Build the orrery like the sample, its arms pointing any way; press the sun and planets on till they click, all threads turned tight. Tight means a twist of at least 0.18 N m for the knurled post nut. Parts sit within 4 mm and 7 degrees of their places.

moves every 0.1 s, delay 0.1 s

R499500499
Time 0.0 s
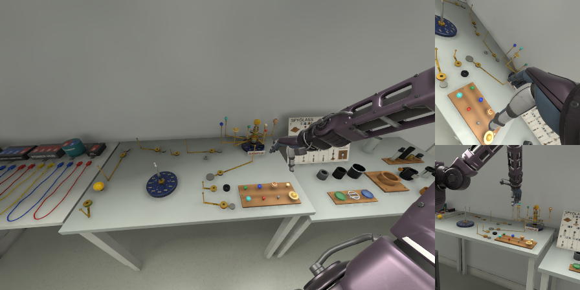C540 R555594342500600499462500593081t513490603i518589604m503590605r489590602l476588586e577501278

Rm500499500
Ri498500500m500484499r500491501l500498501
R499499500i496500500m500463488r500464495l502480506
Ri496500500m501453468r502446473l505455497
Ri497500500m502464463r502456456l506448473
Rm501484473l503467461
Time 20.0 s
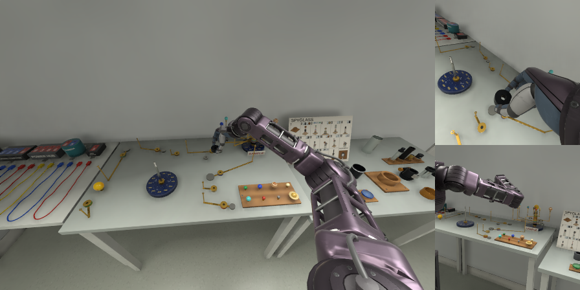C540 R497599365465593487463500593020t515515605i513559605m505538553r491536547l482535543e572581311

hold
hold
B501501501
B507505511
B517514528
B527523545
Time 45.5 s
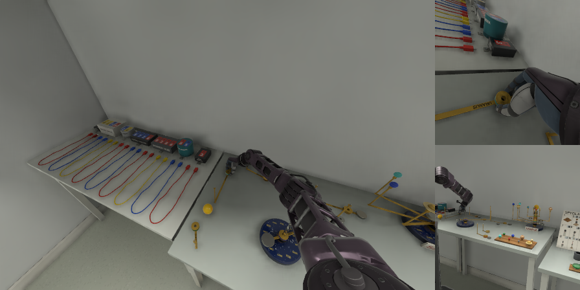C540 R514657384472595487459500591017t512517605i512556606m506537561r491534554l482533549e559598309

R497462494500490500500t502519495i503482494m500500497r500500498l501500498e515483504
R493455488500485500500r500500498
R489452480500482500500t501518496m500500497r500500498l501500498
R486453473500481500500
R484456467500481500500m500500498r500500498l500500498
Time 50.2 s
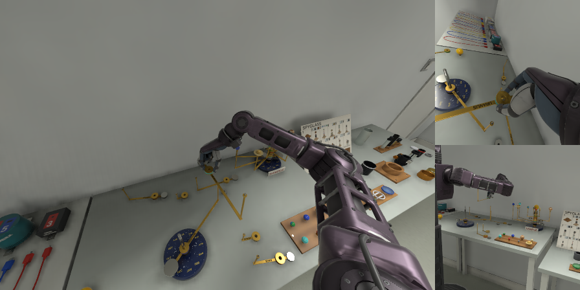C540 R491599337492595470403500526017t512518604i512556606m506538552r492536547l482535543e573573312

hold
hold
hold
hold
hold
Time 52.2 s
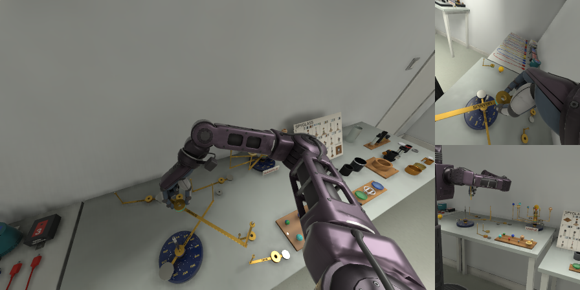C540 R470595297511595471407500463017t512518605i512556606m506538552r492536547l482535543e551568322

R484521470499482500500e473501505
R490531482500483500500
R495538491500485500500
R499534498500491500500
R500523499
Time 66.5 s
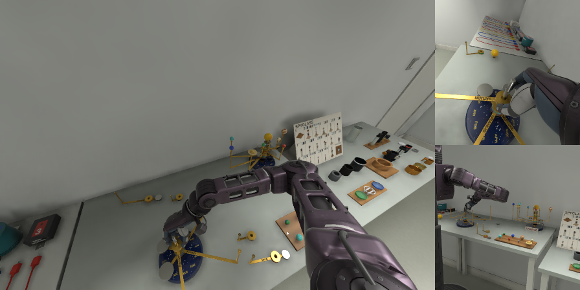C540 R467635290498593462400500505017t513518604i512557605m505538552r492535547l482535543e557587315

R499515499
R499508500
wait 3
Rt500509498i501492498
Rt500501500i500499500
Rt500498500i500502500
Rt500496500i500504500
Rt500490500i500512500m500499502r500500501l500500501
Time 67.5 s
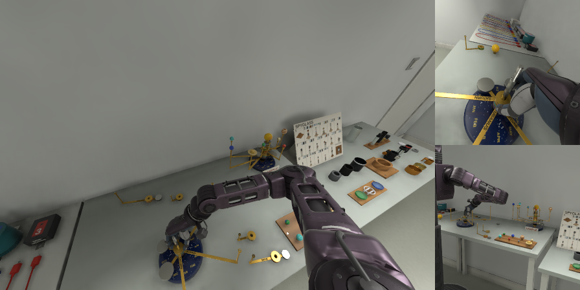C540 R467640290498593463400500506020t513516605i512558605m505538552r492535547l482535543e556589314

Rt500485500i500517500m500499505l500499503
Rt500490500i500513500m500500506r500499505
Rm500500505r500499504l501498504
Rm500500505l500500503
Rm500499504r500500502
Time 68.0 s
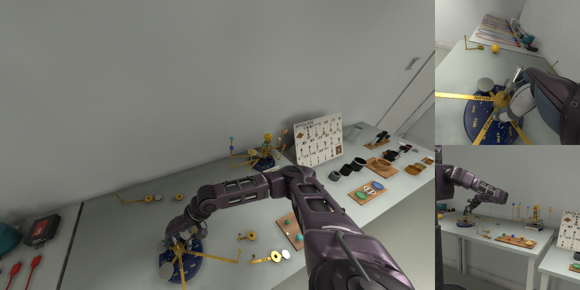C540 R467640290498593463400500506040t513503605i512575605m505537558r492534551l482534546e556589314

Rl500500501
R499499499r500500502l500500501
R499495499
R499488499r500500502l501500501
R500476499500504500500
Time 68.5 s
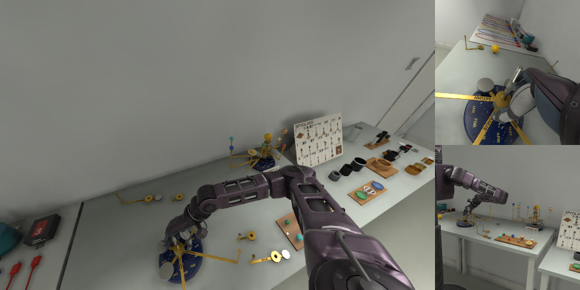C540 R467639290498593463400500506040t513503605i512575605m505536562r492534554l481534549e556589315

R500461499500509500500
R499452500500514500500l500499501
R497450503500517500500
R491457510500519500500
R483470518500519500500
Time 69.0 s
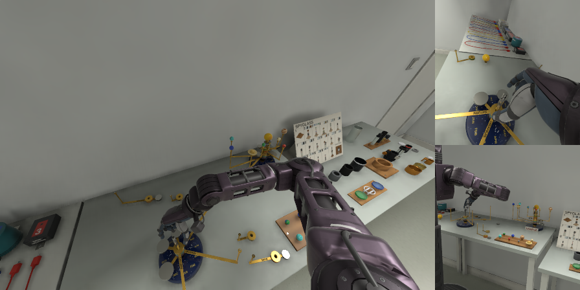C540 R466621291491593464402500522040t513503605i512575605m505536562r492534555l482533550e558583316

R475486527500519499500
R468501535500519500500
R464510540500519500500e472507504
R463516541500518500500e470508503
R464517540500518500500
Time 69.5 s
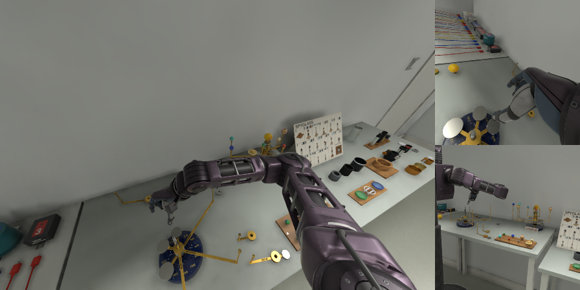C540 R452615307480593468416500555040t513503605i512575605m505536562r492534555l482533550e546582320

R463518540501518500500
R463517541501518500500
R463517541501518500500
R463518541501518500500
R464520540501518500500
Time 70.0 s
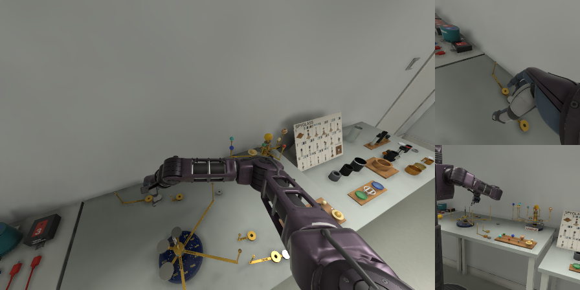C540 R434624328471593475436501577040t513503605i512575605m505536562r492534555l482533550e528587318

R466524537501519500500e457506490
R470531532501520500500
R478538523502519500500
R488546511501517500500
R496543503501512500500
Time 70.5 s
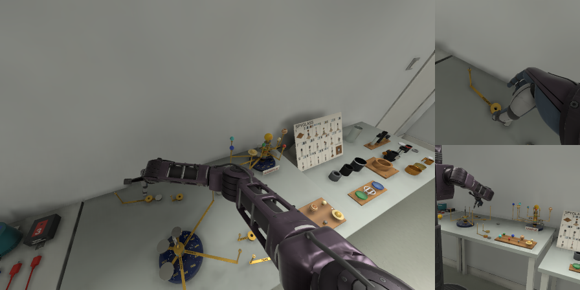C540 R420638344465593485463501593040t513503605i512575605m505536562r492534555l482533550e509593311

R500533499501507500500
R500520499
hold
hold
hold
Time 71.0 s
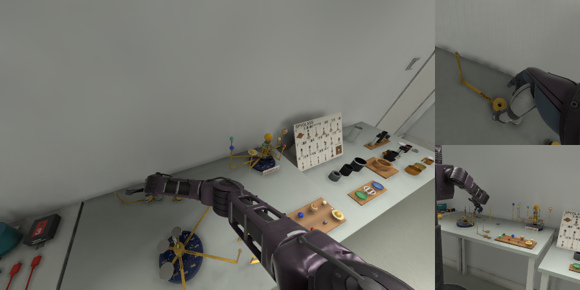C540 R420650344464593489471500596040t513503605i512575605m505536562r492534555l482533550e507597307

hold
hold
R501500499
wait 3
R500506497t500504500i501495500
R499512496
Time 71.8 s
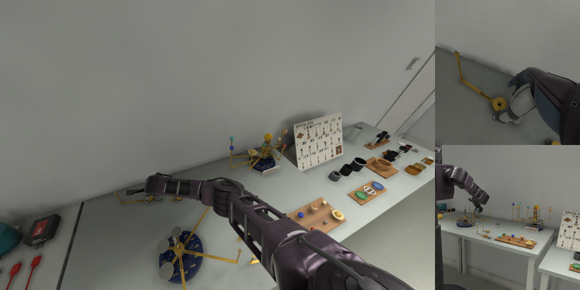C540 R420650344464593489471500596040t513503605i512575605m505536562r492534555l482533550e507598307

R499515497t500504500i500495500
R499514498t500503500i500495500
R500512499t500503500i500495500
R500508499t500503500i500495500
Rt500504500i500495500
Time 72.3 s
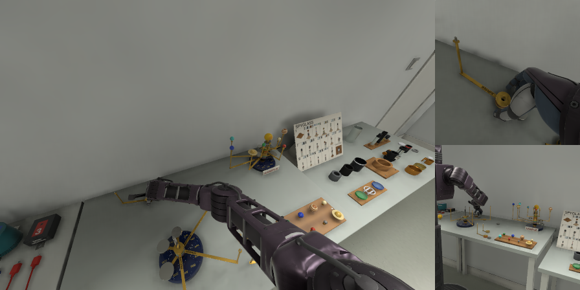C540 R420657344464593489471500596030t513509605i513566605m505536562r492534555l482533550e505600305

Rt500504500i500495500
Rt500504500i500495500
Rt500504500i500495500
R500500499t500504500i500495500
Rt500505500i500495500
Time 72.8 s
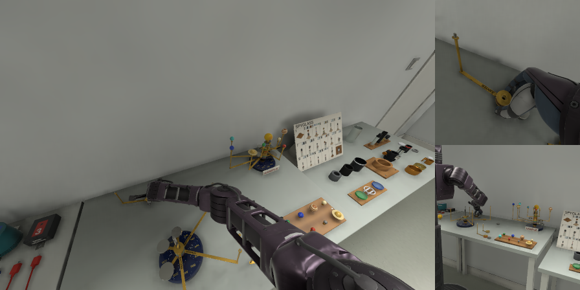C540 R420657344464593489471500596021t513514605i513559605m505536562r492534555l482533550e505600305

Rt500505500i500495500
Rt500501500i500499500
Rt500507499i501493498m500500499r500500499l500500499
R500495499t501513497i502487496m500500497r500500497l501500498
R500488499t501517496i502484495e504494506
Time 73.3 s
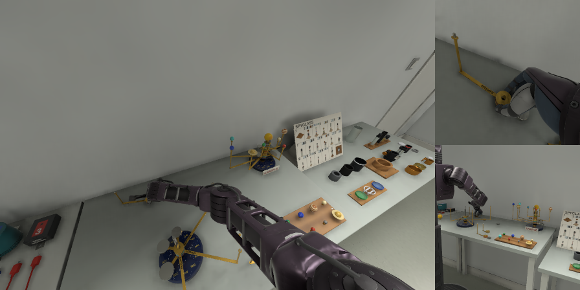C540 R420657344464593489471500596017t513517605i513556605m505536561r492534554l482533550e505600305

R501476499m500500497l501501498e509490511
R504464497500499500500t501517496i502483495m500500497r500500498l501500498e515487515
R510454496500498500500r500500498e522485518
R516450495500497500500m500500497r500500498l500500498e526482520
R521450494500496500500
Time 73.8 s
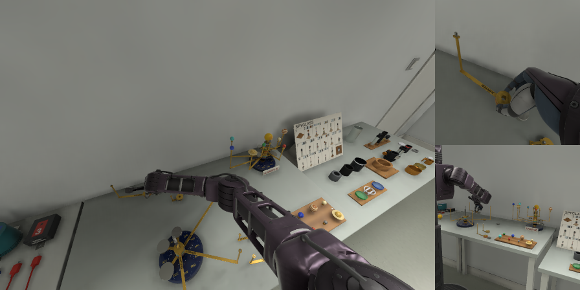C540 R423640343464593489469500595016t513518604i513556605m505536556r492534551l483533547e513594312

R526451492500495500500m500500498r500500498l500500498
R530453490500494500500
R533455489500494500500m500501498r500500498l500501498
R534457489499493500500e537478512
R535457489499493500500
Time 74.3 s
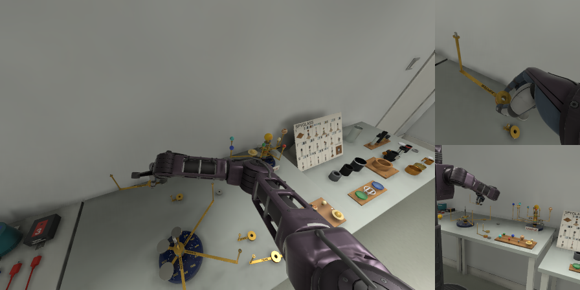C540 R438617339465593486461499592016t513517604i513556605m505537553r492534548l482534544e530585319

R534458490500493499500e535472509
R532461490500494499500r500501499l500501499e534467508
R526469491500495500500e528471505
R518477494499496500500e520481502
R510486496e511492500
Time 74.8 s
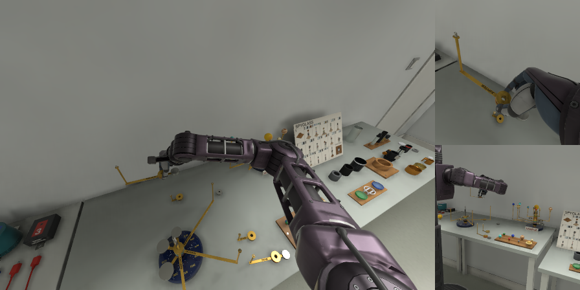C540 R452600335467593483453499588016t513517604i513556605m505537553r492535547l482535543e545573322

Rt502517496r499501500
R500498498
hold
hold
B497503500
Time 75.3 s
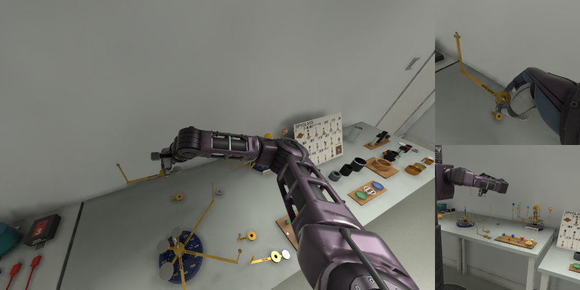C540 R453599334467593482452500588016t513517604i513556605m505537553r491536547l482535543e546572322

B490511501
B480522503
B470533504
B464540504
B462542504
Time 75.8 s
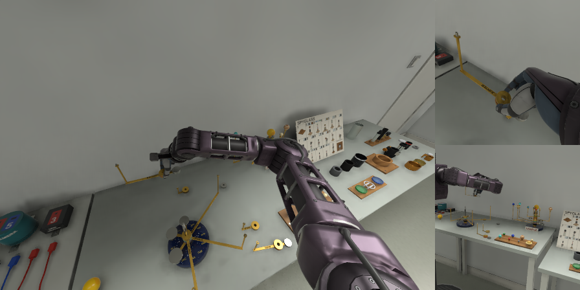C540 R453599334467593482452500588016t513517604i513556605m505537553r491536547l482535543e545572322

B464540505
B469534504
B478525503
B488514501
hold
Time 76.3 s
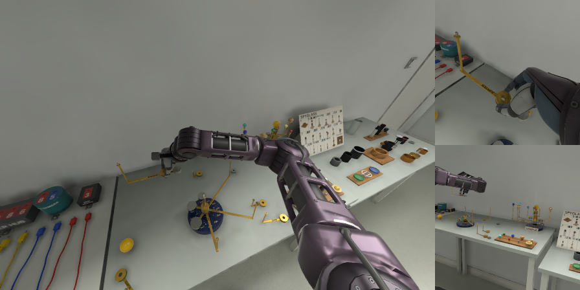C539 R454599335467593482452500588016t513517605i513556605m505537553r491536547l482535543e547572324

hold
hold
hold
hold
R506501495500499500500
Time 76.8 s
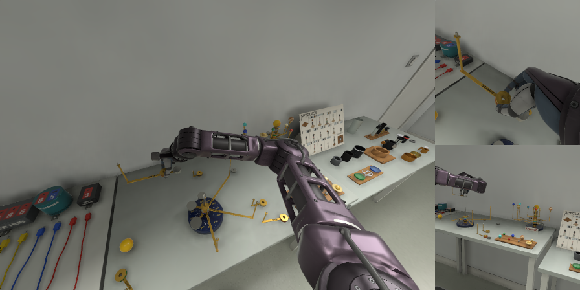C540 R453599334467593482452500588016t513517605i513556605m505537553r491536547l482535543e546572322

R516504494500497500500
R530509492500495500500
R540512489500493500500
R547514486500491500500
R550515484500490500500
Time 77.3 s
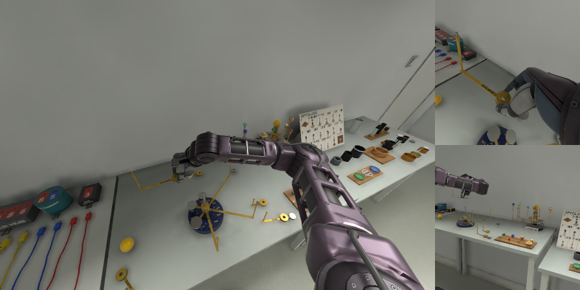C540 R468604330469593479444500583016t513517605i513556605m505537553r491536547l482535543e563574317

R549516485500491500500
R544517487500492499500
R528516491500495499500
R513515495500497500500
R503511498
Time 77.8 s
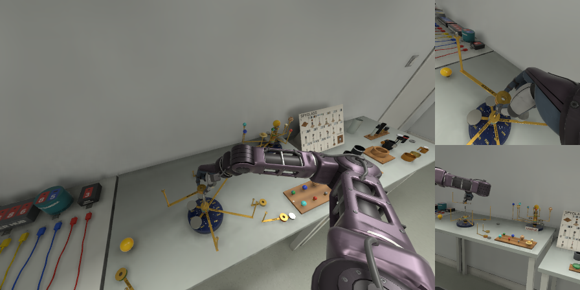C540 R486612325471593476435500576016t513517605i513556605m505537553r491536547l482535543e580574307

hold
R499501499499500499500
R499499499
hold
hold
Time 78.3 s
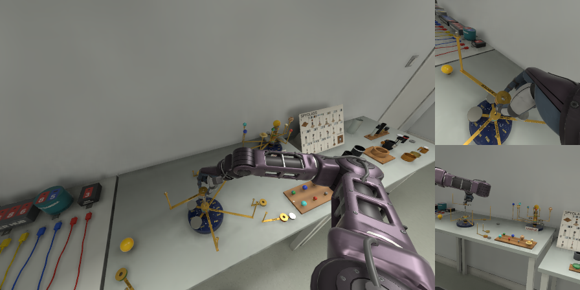C540 R486613325472593475435501576016t513517605i513556605m505537553r491536547l482535543e581574307

hold
hold
R499500500
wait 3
R499503501
R499506502501500500500
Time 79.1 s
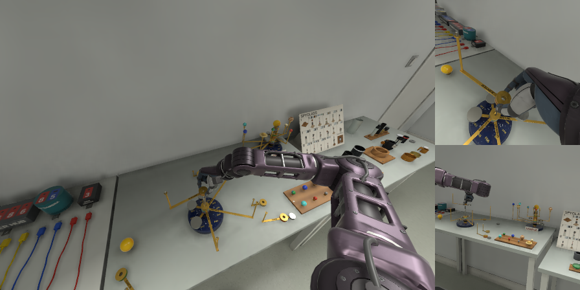C540 R486613326472593475435501576016t513517605i513556605m505537553r491536547l482535543e580574307

R499507501
R499507500
R499510499
R500515499
R500524499e500506498
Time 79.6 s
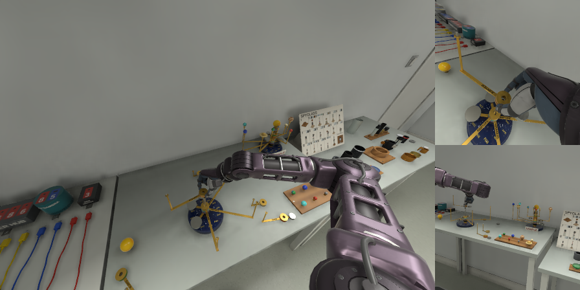C540 R486619326472593476435500576016t513517605i513556605m505537553r491536547l482535543e580577306

R499531500
R499536499
R499536499
R499528499
R499519500
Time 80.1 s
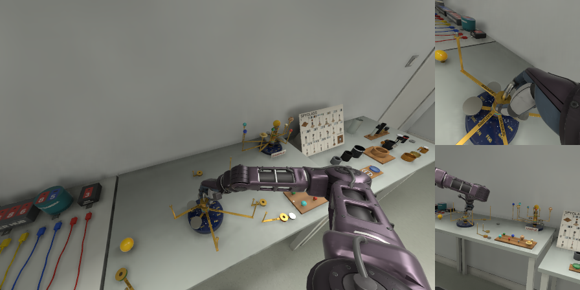C540 R486634326472593476435500576017t513517605i513555605m505537553r491536547l482535543e579583305

R499510499
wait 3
Rt500509499i501492498
R499499500t501500500i500499500
Rt500498500i500502500
Rt500496500i500504500
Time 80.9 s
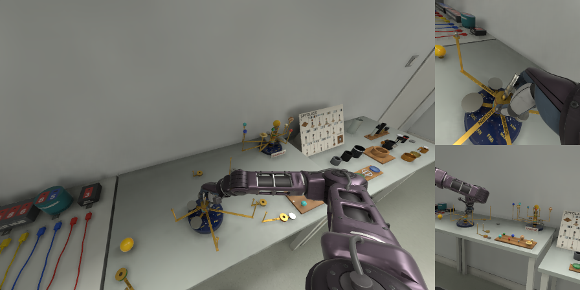C540 R486637326472593476435500576019t513515605i513556606m505537553r491536547l482535543e579584305

Rt500493500i500512500m500500502r500500501l500500501
Rm500500505r500499504l501498502
Rt500499500i500507500m500499506r500499503l500498504
Rm500499506r500499505l500499503
Rt499502500m500500504r500499504l500500502
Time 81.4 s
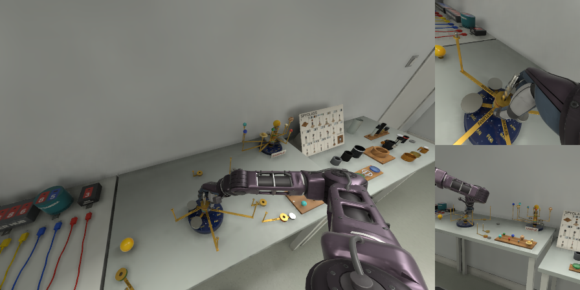C540 R486637326472593476435500576030t513510605i513567606m505537558r491535551l482533546e579584305

Rm500500503r500499504l501500501
Rr500500502l501500501
Rr500500502l500500501
Rr500500501l500500501
Rl500500501
Rl500500501e501508495
Rl500500501e501518490
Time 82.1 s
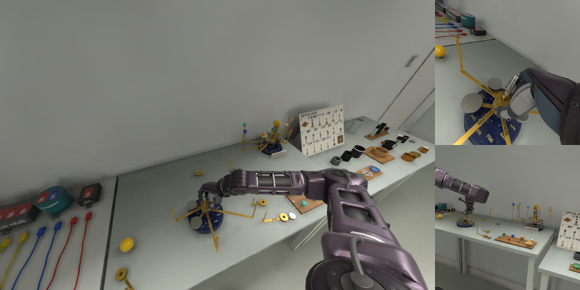C540 R486637326472593476435500576028t513511605i513567606m505536562r491534555l482533548e579585304

Re501525486
Rl501500501e499528484
Re497529483
R499500499e495529482
Re492531481
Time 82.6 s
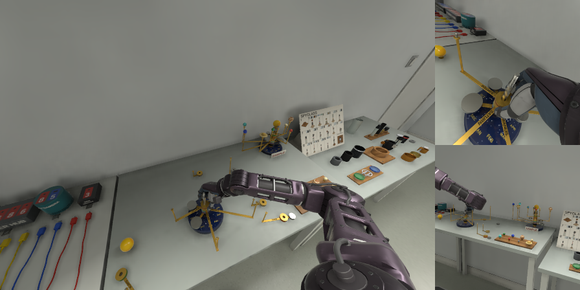C540 R486637326472593476435500576028t513511605i513567606m505536562r491534556l482533550e578595299

Re489532480
R499500499e486534478
Re482533477
Re478533476
R499500499500500500500e479527480
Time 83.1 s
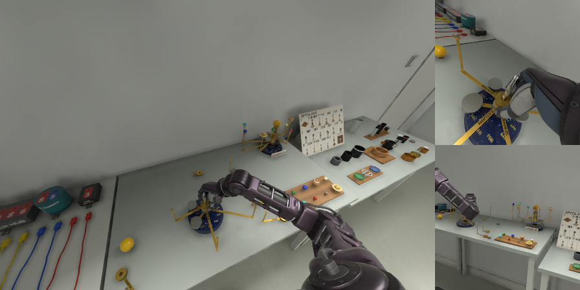C540 R486637326472593476435500576028t513511605i513567606m505536562r491534556l482533550e570614286

Re488515489
hold
hold
hold
R502493501t500493500i499508500e507492505
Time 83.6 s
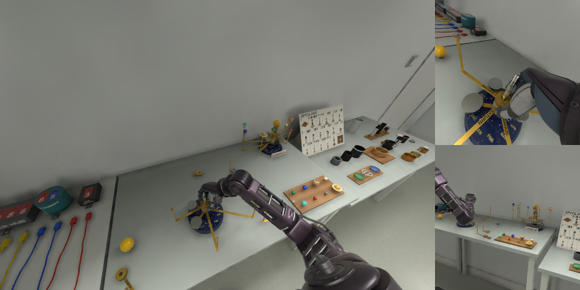C540 R486637326472593476435500576028t513511605i513567606m505536562r491534556l482533550e567618284

R508488503e517483511
R524488509e534469511
R540492514e542465504
R552494519
R555497519
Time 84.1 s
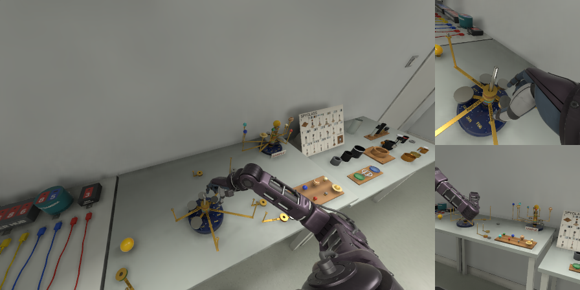C540 R500633331472593476435500576039t512504605i512575606m505536562r491534556l482533550e581605286

R556498518
R557498514
R559498508
R560499501e530467478
R559498493e527471472
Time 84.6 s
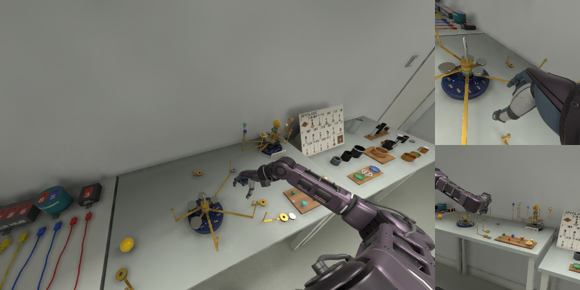C540 R529632337471593476435500576039t512504605i512575606m505536562r491534556l482533550e598589278

R556498486e521483467
R554500479
R553504475
R552511473
R548520475
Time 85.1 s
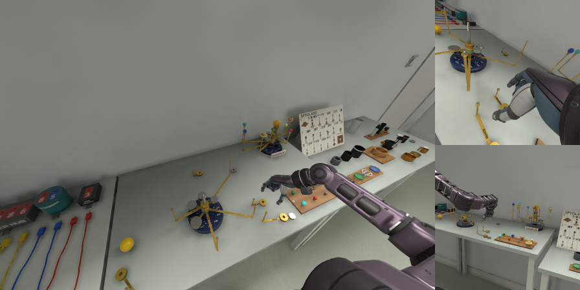C540 R556633328471593477435499576039t512504605i512575606m505536562r491534556l482533550e604588259

R537533480
R525541487
R512537493
R503526497
R499514499
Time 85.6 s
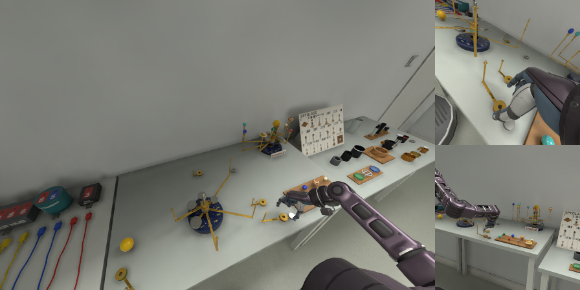C540 R568648322471593476435500576039t512504605i512575606m505536562r491534556l482533550e602595252

R498505500500500500500
R499501500
hold
hold
R500506501t500503500i500497500
